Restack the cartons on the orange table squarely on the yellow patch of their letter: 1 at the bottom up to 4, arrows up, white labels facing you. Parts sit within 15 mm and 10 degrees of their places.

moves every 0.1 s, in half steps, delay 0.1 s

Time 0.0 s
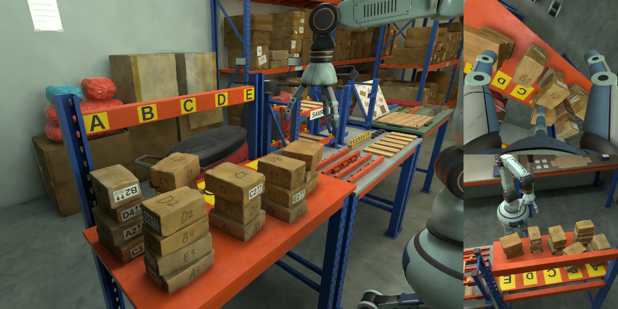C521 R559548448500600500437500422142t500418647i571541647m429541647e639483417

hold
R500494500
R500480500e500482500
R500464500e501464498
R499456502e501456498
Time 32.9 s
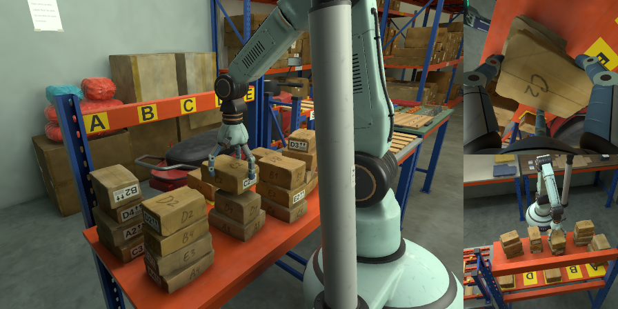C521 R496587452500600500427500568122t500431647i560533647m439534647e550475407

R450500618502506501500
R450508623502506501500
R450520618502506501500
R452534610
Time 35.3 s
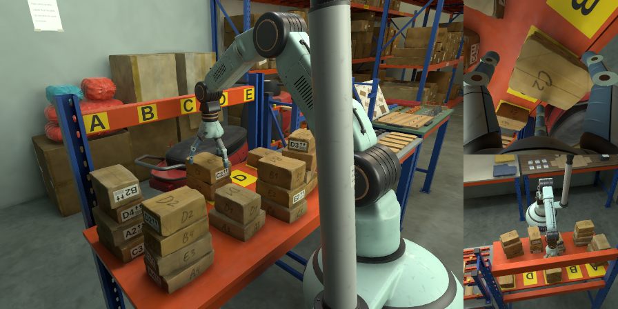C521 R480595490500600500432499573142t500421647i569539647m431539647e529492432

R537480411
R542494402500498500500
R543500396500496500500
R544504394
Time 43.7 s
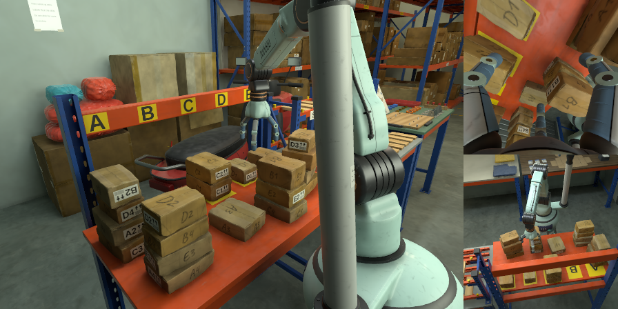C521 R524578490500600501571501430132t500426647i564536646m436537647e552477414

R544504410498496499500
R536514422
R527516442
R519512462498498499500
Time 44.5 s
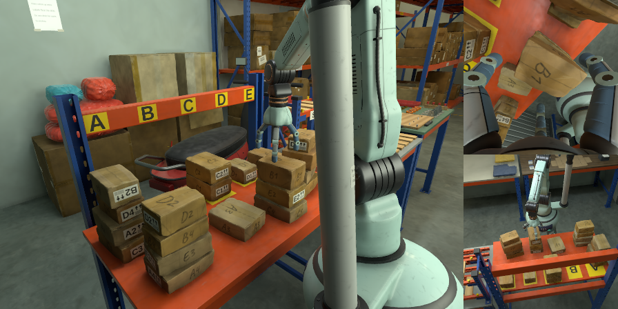C521 R535581468500600500573500432132t500426647i564536646m436537647e558473399

R500502500t500505500i495498500m504498500
R501512498
R502524496t500504500i495498500
R500538496t500502499i495497500m503498499
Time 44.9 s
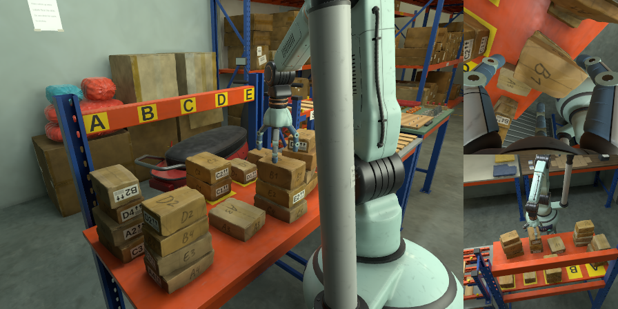C521 R535583468500600500573500432123t500431647i559534646m440535647e558473400

R500546496i495497500m503498499
R501540498t500502500i495497500m504498500
R500528500t500503500i495497500m505497500
R500514500t500504500i495497500m505497500
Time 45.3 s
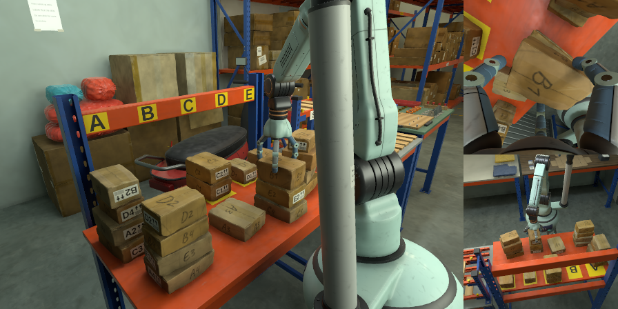C521 R535592468500600500573500432113t500433646i553531646m444532647e556474405

Rt500504500i495497500m504498500
Rt500504500i495497500m505497500
R500500500t500504500i499500500m501500500
Rt500504500
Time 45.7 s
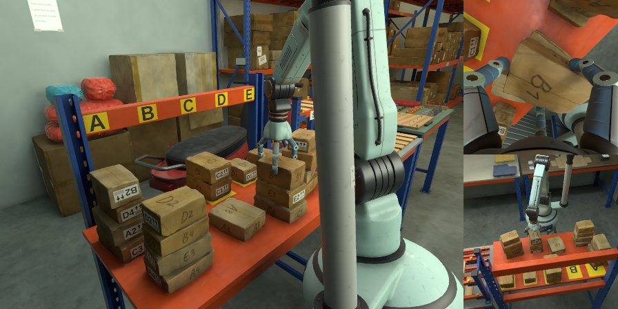C521 R535592467500600500573500432104t500438646i551529646m447530646e556474405

Rt500504500
Rt500504500
Rt500500501i498499500m502499500
Rt500503501i493496501m507496501
Rt500507500i488493500m512493500
Rt500509500i486492500m514492500
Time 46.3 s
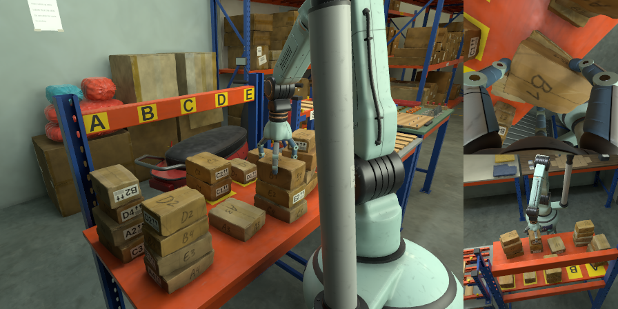C521 R535592468500600500573500432100t500442647i549528647m448529646e556474405

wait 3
Rt500509500
Ri488494500
R497490501500498500500
R493476501500494500500
R480464499500480500500
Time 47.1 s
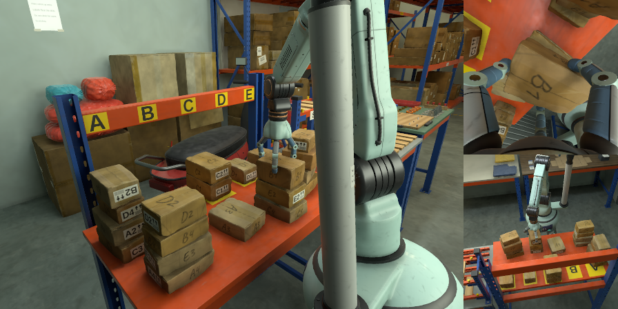C521 R534590468500600500575500433100t500442647i549528647m449529646e556474403

R462458499500464500500
R442462500500442500500
R424468500498424499500
R411476500498412499500
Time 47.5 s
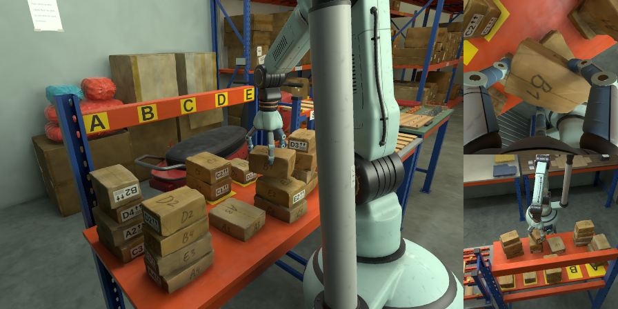C521 R522582467500600500595500469100t500442647i549528647m449529646e556473403

R405482502499408502500
R403486501499406502500
R403486498499404502500
R404490499499404502500
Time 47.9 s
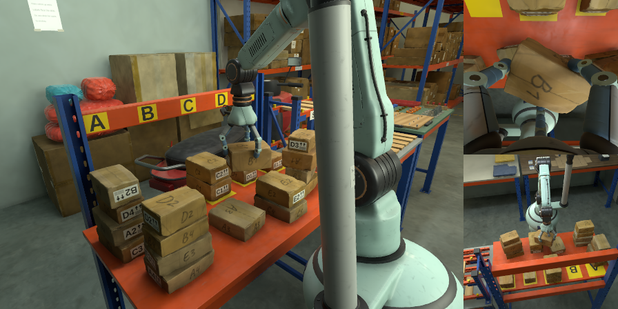C521 R501579467501600500592499540100t500442647i549528647m449529646e550476409

R404492499499406502500
R403496501499406502500
R402498500499404502500
R404500499499404502500
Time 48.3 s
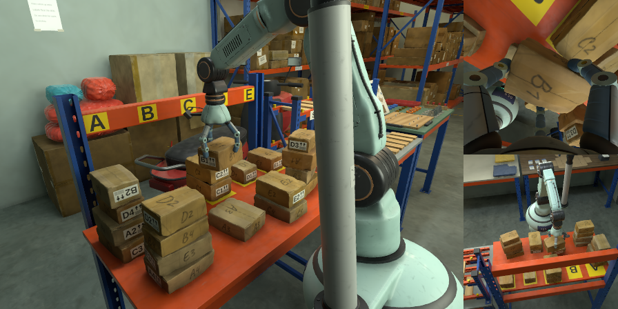C521 R480577467501600500542500591100t500442647i549528647m449529646e539480415

R404500499501404503500
R409508499501410503500
R415522500499416502500
R428546500500426500500
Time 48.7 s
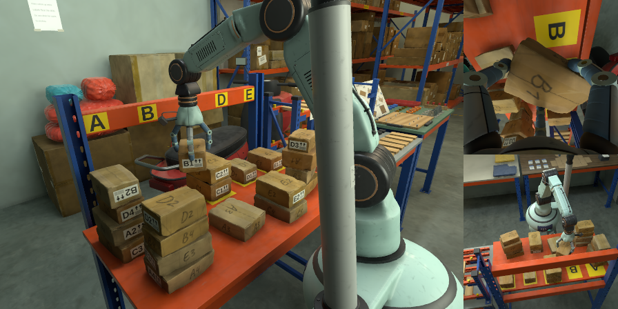C521 R460580467500600500475500597100t500442647i549528647m449529646e526488421

R438570498502438501500
R452596498501452503500
R464612500499464502500
R475616501499472502500
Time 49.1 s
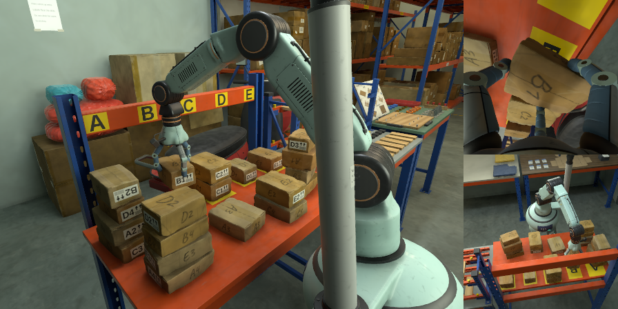C521 R449600466501600500440501580100t500442647i549528647m449529646e514499426

R482606500501480503500
R491584500502490501500
R497560501502496501500
R500536500
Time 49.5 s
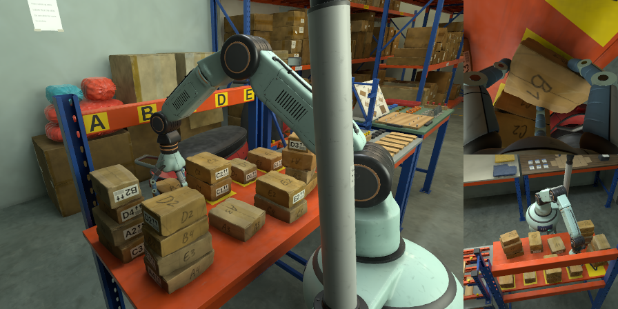C521 R446619467500600500432500573100t500442647i549528647m449529646e507508430

R501516498
hold
R500506500
hold
hold
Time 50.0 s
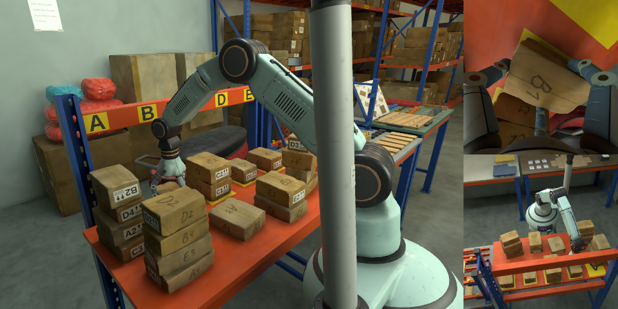C521 R446620467500600500432499573100t500442647i549528647m448529646e506508430

R500504500t500507500i491495500m510495501
R501502498t500503500i496498500m504498500
R501488498t500499500i501500500m499500500
R502470496498502499500t500497500i503502500m498501500
R503446486500510500500t500495500i504502500m496502500
R506426470500518500500t500488500i512508500m489507500
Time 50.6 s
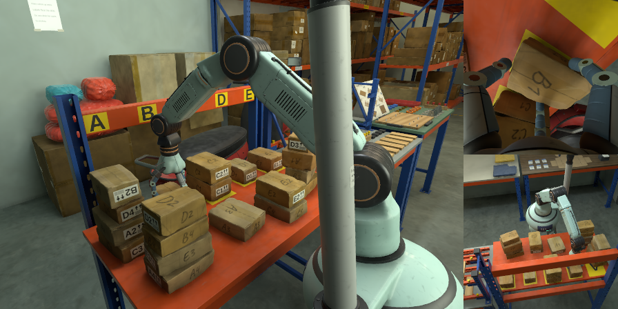C521 R446614465500600500434500575106t500439647i552529647m446530646e509505428

R510412449500530500500t500490500i510506500m491507500
R511406432500542500500m495504500
R512408417500550500500m500501500
R516414405498556499500
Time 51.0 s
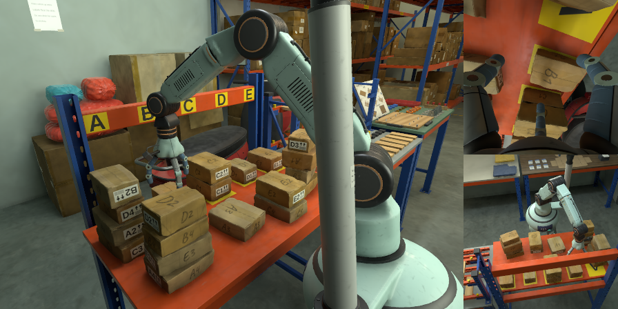C521 R449595451499600501459499591127t500429647i561535647m437536647e518492418

R516418401498560499500
R517422399499562497500
R519436394499564497500
R518450388498568499500
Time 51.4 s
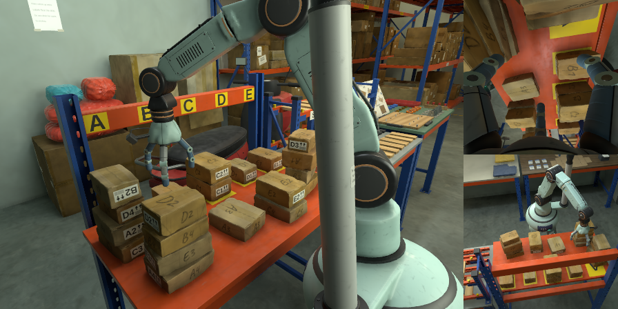C521 R453578429500600501504499600127t500429647i562535647m438536647e530482407

R518468382498572499500
R520484378498572499500
R519494389498566499500
R517498403497558501500
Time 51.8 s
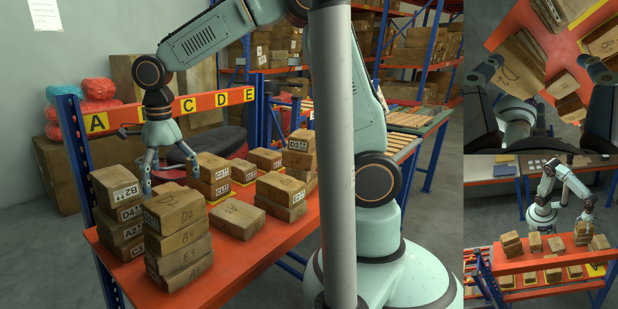C521 R457574403500600501554499584127t500429647i562535647m438536647e537478400

R511500432497542501500
R506500456498528499500
R502500479498514499500
hold
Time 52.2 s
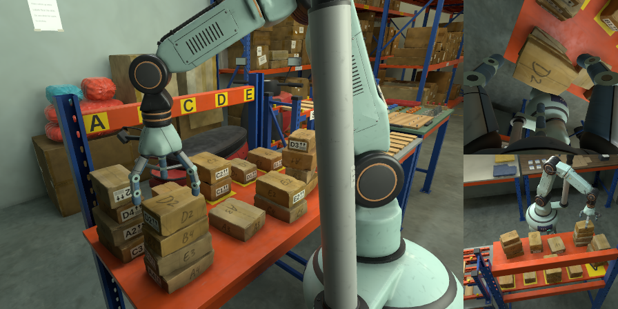C521 R459573392500600500572500570127t500429647i562535647m438536647e538477398

R500500500500500500500
hold
hold
R502512501t500506500i496498500m504498500
R503526499
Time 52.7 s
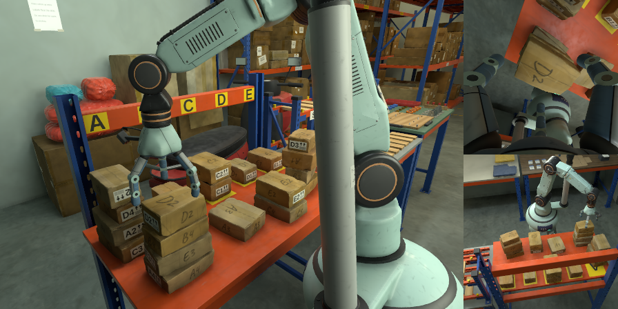C521 R459574392500600500572500569126t500429647i561535647m438536647e538477398

R503540499i496498500m504498500
R503548499i496498500m504497500
R500540500t500501500i496498500m504497500
R500528500t500502500i496498500m504497500
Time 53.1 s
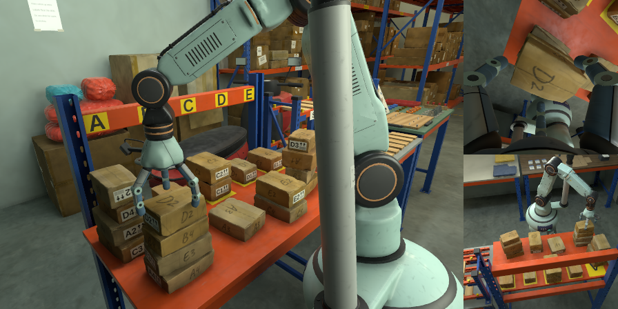C521 R460583392500600500572500569114t500435647i556532647m443533647e535478398

R500514500t500503500i496498500m504498500
Rt500503500i496498500m504498500
Rt500503500i496498500m504498500
Rt500503500i496498500m504497500
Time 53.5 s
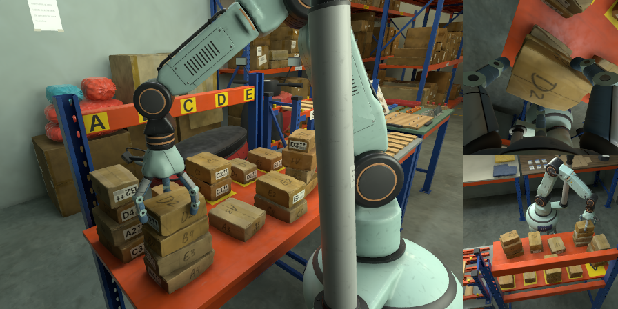C521 R460585392500600500572500569105t500438647i552530647m448530647e534479398

Rt500503500i496497500m504497500
Rt500504500i496497500m505498500
Rt500499500i499499500m502500500
Rt500502500i494497500m506497500
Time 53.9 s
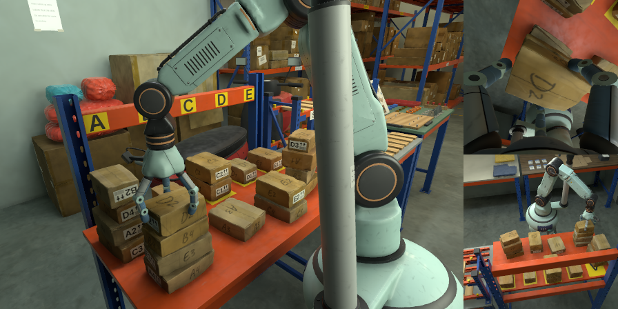C521 R460585392500600500572500569098t500442647i550528647m451528646e534479398

Rt500506500i489495500m511494500
Rt500508500i487494500m513493500
Rt500506500
hold
Rm512496499
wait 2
R503492508500498500500
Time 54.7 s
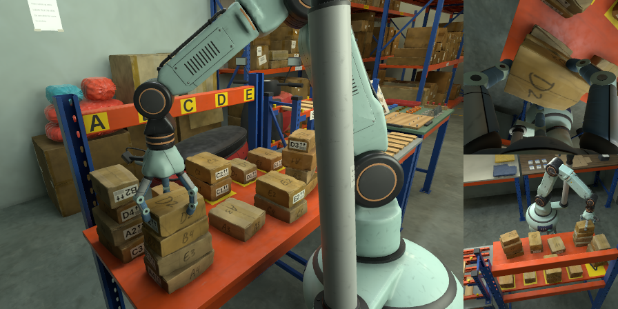C521 R460585392500600500572500569093t500444647i548526647m453525647e534479398

R507484517500494500500
R514480538500486500500
R524478563500480500500
R533484590500472500500
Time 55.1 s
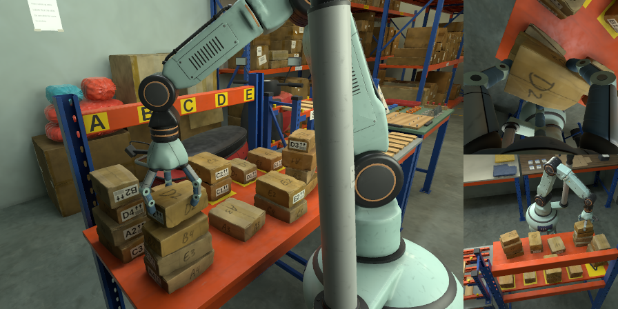C521 R463582401500600500565500576093t500444647i548526647m453525647e539477400

R540490609501464498500
R544496618501460498500
R546500619500460500500
R546502623502460501500
